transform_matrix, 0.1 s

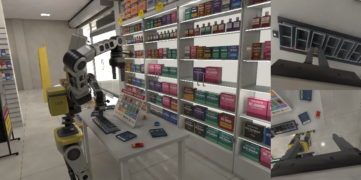R 249 -318 442, 0 0 -100, 0 -100 0, 110. L 267 155 45, 0 0 -100, 2 -100 0, 17. Base. Camera -178 -1306 589, 47 86 -20, 87 -48 -5
right matrix: 1.000 0.001 0.000 0.249 0.001 -1.000 -0.001 -0.318 0.000 0.001 -1.000 0.442; gripper: 0.110
left matrix: 1.000 0.019 -0.004 0.267 0.019 -1.000 0.003 0.155 -0.004 -0.003 -1.000 0.045; gripper: 0.017
base: 0.000 0.000 0.000

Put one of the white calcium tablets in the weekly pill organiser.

left matrix: 1.000 0.010 0.001 0.267 0.010 -1.000 -0.004 0.155 0.001 0.004 -1.000 0.044; gripper: 0.015
